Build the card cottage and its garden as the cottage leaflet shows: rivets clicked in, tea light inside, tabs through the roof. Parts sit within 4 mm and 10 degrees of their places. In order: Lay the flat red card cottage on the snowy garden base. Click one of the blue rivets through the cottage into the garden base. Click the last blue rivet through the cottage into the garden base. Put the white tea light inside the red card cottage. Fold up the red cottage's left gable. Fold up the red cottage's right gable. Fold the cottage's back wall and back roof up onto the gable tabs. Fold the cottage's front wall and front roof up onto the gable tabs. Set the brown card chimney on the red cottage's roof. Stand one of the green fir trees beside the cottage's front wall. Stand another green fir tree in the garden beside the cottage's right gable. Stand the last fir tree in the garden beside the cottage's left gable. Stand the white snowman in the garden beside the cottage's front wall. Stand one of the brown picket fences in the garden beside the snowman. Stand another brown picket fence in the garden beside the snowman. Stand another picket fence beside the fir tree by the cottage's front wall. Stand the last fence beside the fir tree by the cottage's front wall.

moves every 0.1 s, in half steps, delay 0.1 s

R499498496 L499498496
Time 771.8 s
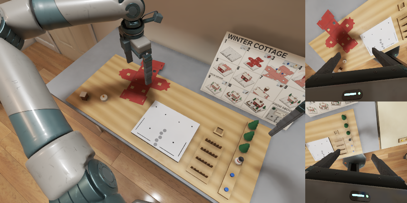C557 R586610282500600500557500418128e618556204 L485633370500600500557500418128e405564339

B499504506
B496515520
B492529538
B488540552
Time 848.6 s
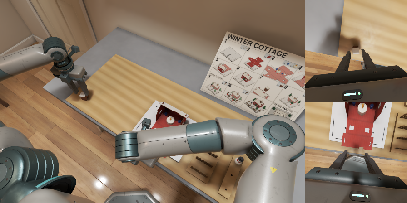C557 R494681304514597522584500446070e567599285 L411676375500600500598500480043e340611330

R503510505
R507522511
R509532514
R509532512
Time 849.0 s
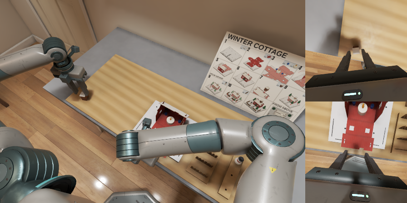C557 R494684305514597522584500446070e567600285 L411676375500600500598500480043e340611330

R508522508
R506510507
R505494505503500497500
R503484503507500496500
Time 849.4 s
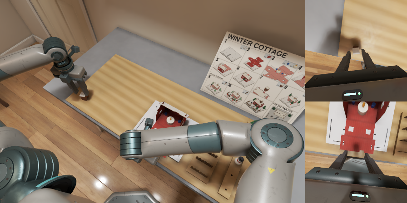C557 R496686307515596522584500446070e568602285 L411676375500600500598500480043e340611330

R502474501511500493500
R502470501511500493500
R505466503
R505466505
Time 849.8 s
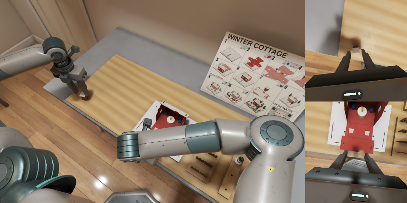C557 R496682307518595527584500446070e566599285 L411676375500600500598500480043e340611330

R506462509
R509460510
R512458516
R515456519
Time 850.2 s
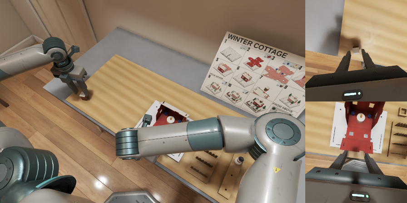C557 R497676309518595527584500446070e567594284 L411676375500600500598500480043e340611330

R518452525499500502500
R521448530497500503500
R525448537493500504500
R528448543493500506500
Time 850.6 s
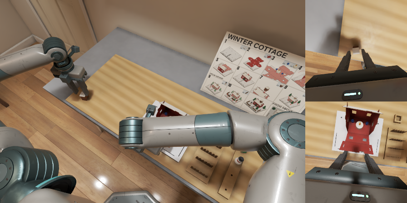C557 R500669314517595525584500446070e571590282 L411676375500600500598500480043e340611330

R531450546493500506500
R532454550
R534458550497500503500
R535462552
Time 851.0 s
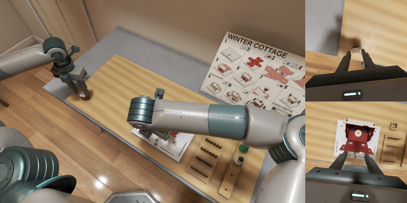C557 R505662322514596522584500446070e575587279 L411676375500600500598500480043e340611330

R534472550503500497500
R531484546509500494500
R528494541512500491500
R525502537516500490500
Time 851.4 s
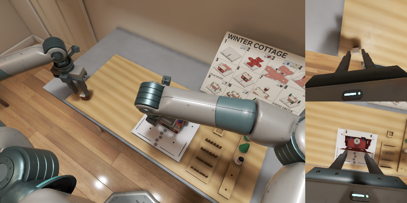C557 R510658330516596525584500446070e576585278 L411676375500600500598500480043e340611330

R521508530518500490500
R518514523518500490500
R514518517518500490500
R509520514518500490500e489498507
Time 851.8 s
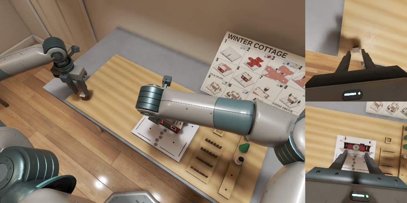C557 R513661334522592533584500446070e576585278 L411676375500600500598500480043e340611330

R509520512518500490500e484502510
R506520509516500490500
R505516505512500491500
hold
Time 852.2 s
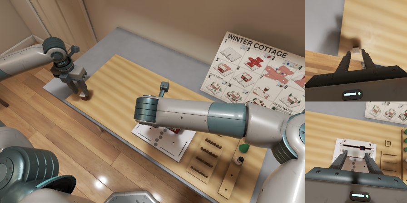C557 R514664336527587541584500446070e574585279 L411676375500600500598500480043e340611330

R502506500
R501506498
hold
hold
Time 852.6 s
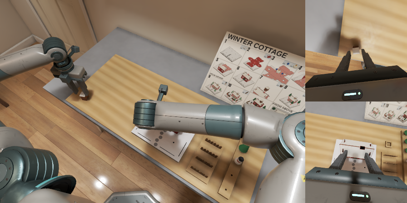C557 R515665336528586543584500446070e574586280 L411676375500600500598500480043e340611330

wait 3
R500502498
hold
hold
R496494491 L500510500
R492482483 L500522502500498500500
R496462482 L500528502
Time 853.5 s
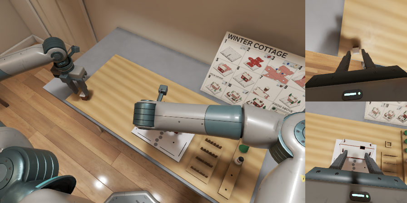C557 R514665336528586542584500445070e573585280 L411677375500600500598500480043e340611330

R509442486499500502500 L502526500
R542434486493500506500 L501524498
R578438484488500509500 L501520496
R613458482482500510500 L501514498
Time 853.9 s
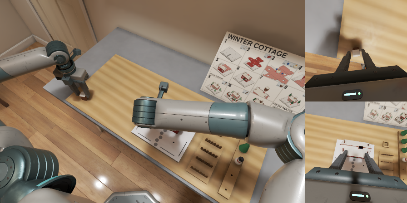C557 R517657334526587541584500446070e579580275 L411681376500600500598500481043e340611330

R633482479480500513500 L501506498502500500494
R641502478478500513500
R644514477478500513500 L500498498500500500494
R644518477478500513500
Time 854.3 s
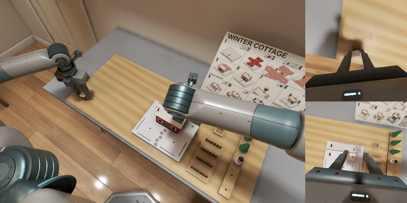C557 R537654331520593531584500446070e595581261 L412683376500600500598500481033e340611330

R646520476478500513494 L500498498500500500494
R648522476478500513500
R648522476478500513494 L499498496500500500494
R648522476478500513500
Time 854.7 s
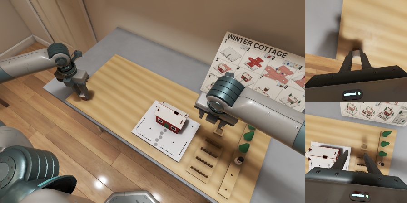C557 R560657328513597519584500446060e607587248 L412683376500600500598500481028e340611330

R646520476478500513494
R646520476478502513500 L500498498
R640524476480502513496
R618526479482500510500
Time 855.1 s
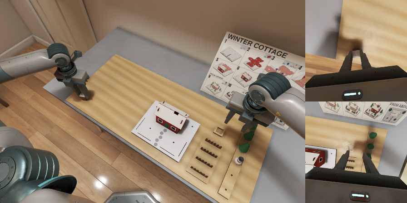C557 R583661324505600507584500446050e612592240 L411683376500600500598500481028e340611330

R592524483487500507500
R557518489493500504500
hold
hold
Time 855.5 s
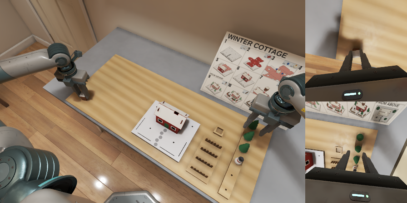C557 R597665322500600501584500446050e613595238 L412683376500600500598500481028e340611330

hold
R501498496500500500500
hold
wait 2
L505476497
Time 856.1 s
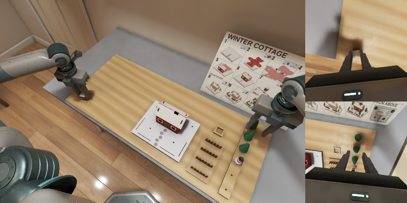C557 R598665322500600500584500446050e614595238 L411683376500600500598500481028e340611330

L513452493500502500500
L540424485500504500500
L566412476500506500500
L597416467500510500500
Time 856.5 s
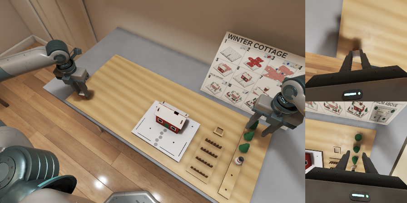C557 R598665322500600500584500446050e614595238 L415676375500600500598500480028e342609333

L618432460500512500500
L631448455500514500500
L637460454500514500500
L641466451500514498500
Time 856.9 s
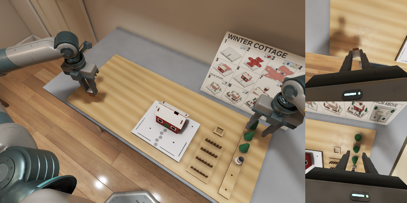C557 R598665322500600500584500446050e614595238 L433665369500600501597500474028e354604346

L641468451500514498500e620450593
L643468451498514499500
L641466453500514498500
L641466453500514498500
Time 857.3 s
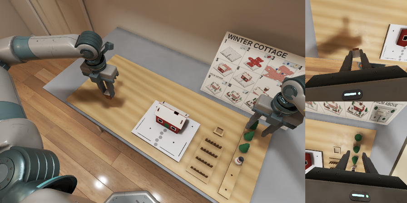C557 R598665322500600500584500446050e613595238 L455660362500600500594500467028e373596361

L641468451500514498500
R500498498 L641468451500514498500e655448557
L641468451500514500500e659448547
L643468451500514500500e658448537
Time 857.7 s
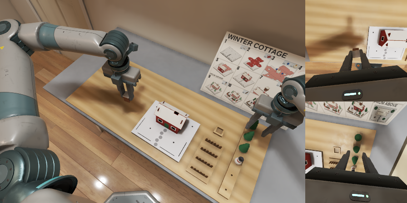C557 R598665322500600500584500446050e613595238 L477656355500600500591500459028e397588370

L643468451500512498500
L643468451500512498500
L641470451500514498500
L641478451500514498500
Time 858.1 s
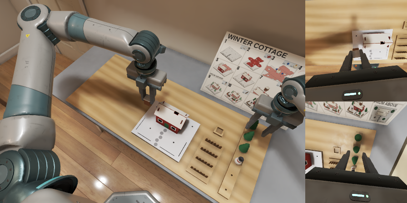C557 R598665322500600500584500446050e613595238 L499651348500600500588500453028e422581373

L635488454500514498500
L608506463
L576522472501508498500
L542522484
